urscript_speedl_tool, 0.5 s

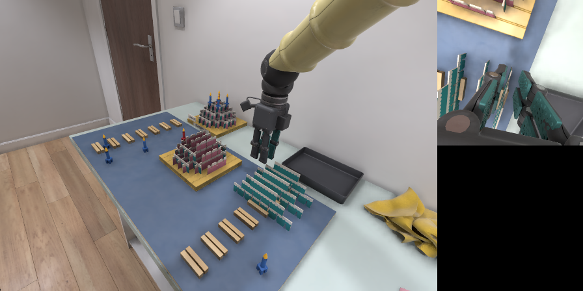R 145 333 504, -1 100 -1, 72 1 69, 22. Camera 1229, 3 53 85, 100 -6 0

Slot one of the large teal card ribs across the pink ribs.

speedl(in_tool([0.000, 0.000, 0.048, 0.00, 0.00, 0.00]), a=5)
rq_move(205)
